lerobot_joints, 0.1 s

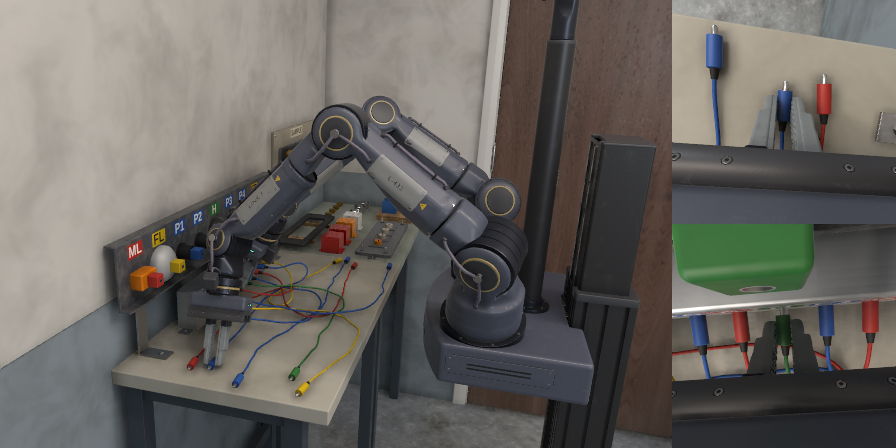R joints -16 61 12 77 -60 42 62, 616 3 50, 40 0 -92, 0 -100 0, 13. L joints -14 56 -27 83 -30 49 113, 544 307 16, -3 41 -91, 100 6 0, 13. Torso joints 516. Base. Camera 81 1189 571, 24 -93 -28, -96 -26 3
{"right_j1.pos": -15.8, "right_j2.pos": 60.8, "right_j3.pos": 11.7, "right_j4.pos": 77.1, "right_j5.pos": -60.3, "right_j6.pos": 42.3, "right_j7.pos": 62.1, "right_grip.pos": 11, "left_j1.pos": -13.9, "left_j2.pos": 56.2, "left_j3.pos": -26.6, "left_j4.pos": 82.5, "left_j5.pos": -30.3, "left_j6.pos": 48.8, "left_j7.pos": 113.2, "left_grip.pos": 11, "t1.pos": 515.8, "forward.pos": 0.0, "left.pos": 0.0, "turn_left.pos": 0.0}

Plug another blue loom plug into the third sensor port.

{"right_j1.pos": -15.2, "right_j2.pos": 62.3, "right_j3.pos": 12.1, "right_j4.pos": 73.9, "right_j5.pos": -59.9, "right_j6.pos": 42.9, "right_j7.pos": 60.2, "right_grip.pos": 0, "left_j1.pos": -13.7, "left_j2.pos": 56.5, "left_j3.pos": -26.5, "left_j4.pos": 82.1, "left_j5.pos": -30.2, "left_j6.pos": 49.0, "left_j7.pos": 113.0, "left_grip.pos": 0, "t1.pos": 515.7, "forward.pos": -0.1, "left.pos": 0.0, "turn_left.pos": 0.0}
